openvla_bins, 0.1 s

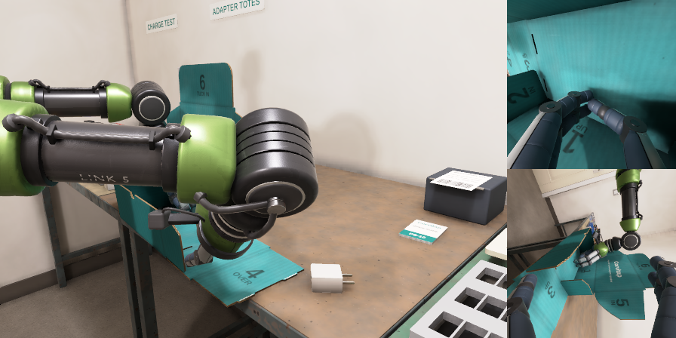R -92 47 521, -49 -8 87, 0 -100 -10, 126, tips 0 -86 139, 12 86 139, -12 86 139. L -139 88 769, 44 89 -6, -45 28 84, 0, tips 0 3 143, 12 -6 147, -12 -6 147. Base. Camera 299, -3 -97 -26

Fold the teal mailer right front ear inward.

120 128 139 126 123 120 255 128 129 128 128 126 129 128 127 128 128 127 128 128 128 128 0 128 120 123 128 134 124 128 135 124 128 128 128
